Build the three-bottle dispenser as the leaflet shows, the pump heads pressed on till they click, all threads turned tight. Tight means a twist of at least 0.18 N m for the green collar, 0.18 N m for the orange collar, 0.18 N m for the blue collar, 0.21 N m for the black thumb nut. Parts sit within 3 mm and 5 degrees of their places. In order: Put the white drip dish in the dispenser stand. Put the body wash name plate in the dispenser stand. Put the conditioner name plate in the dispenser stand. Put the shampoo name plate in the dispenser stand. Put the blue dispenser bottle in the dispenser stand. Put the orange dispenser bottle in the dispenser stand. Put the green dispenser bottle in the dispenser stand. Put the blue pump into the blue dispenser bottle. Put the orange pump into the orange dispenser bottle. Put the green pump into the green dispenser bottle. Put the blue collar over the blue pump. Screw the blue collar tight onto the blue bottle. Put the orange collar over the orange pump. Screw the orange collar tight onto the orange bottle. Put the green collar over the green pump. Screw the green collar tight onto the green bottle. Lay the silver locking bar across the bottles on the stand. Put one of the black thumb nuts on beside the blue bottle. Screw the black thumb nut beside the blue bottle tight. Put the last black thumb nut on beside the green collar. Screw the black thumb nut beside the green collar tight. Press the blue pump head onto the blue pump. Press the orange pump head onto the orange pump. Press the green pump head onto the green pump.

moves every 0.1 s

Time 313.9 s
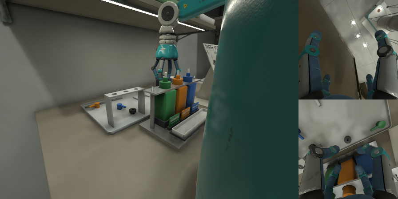C522 R514527371498600500592502460052t500467623i532500623m500532623r468500623e582449347 L392486174500600500549500587126t500573623i573500623m500427623r427500623e422452111 E440520

R496535506500468498500r498500500
R498532505500471499500
R500526503500478499500
R500520501501486499500
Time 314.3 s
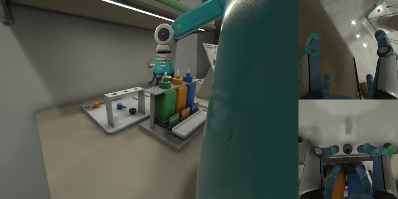C522 R513540373500600500600500497053t500467623i533500623m500533623r467500623e577456352 L392486174500600500549500587126t500573623i573500623m500427623r427500623e422452111 E440520

R500511500501493500500
hold
hold
R501498499
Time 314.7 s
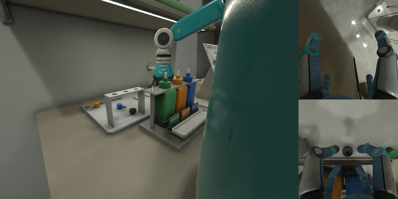C522 R513542373500600500600500501053t500467623i533500623m500533623r467500623e576457352 L392486174500600500549500587126t500573623i573500623m500427623r427500623e422452111 E440520

hold
R501501500t500505500i495500500m500495500r505500500
R500508500500499500500
R499514499t500505500m500495500r505500500
